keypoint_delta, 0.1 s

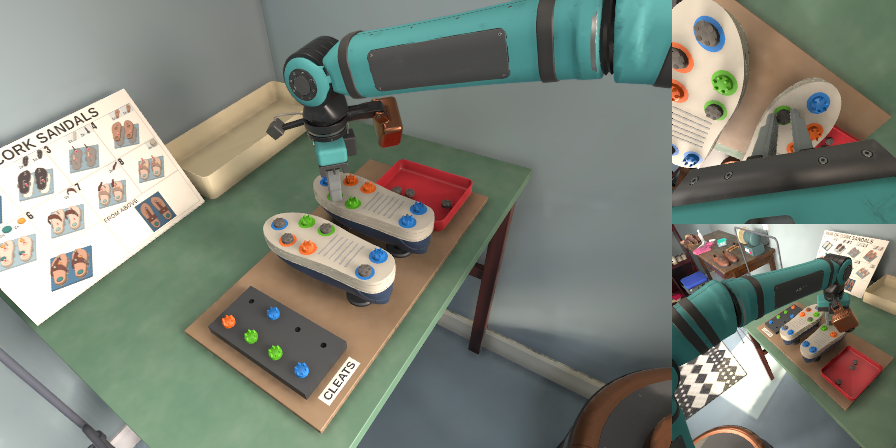R -52 491 629, 0 100 0, -15 0 99, 19. Camera 610, -7 67 74, 99 10 0

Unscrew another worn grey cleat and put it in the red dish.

R500500500499501520502501482
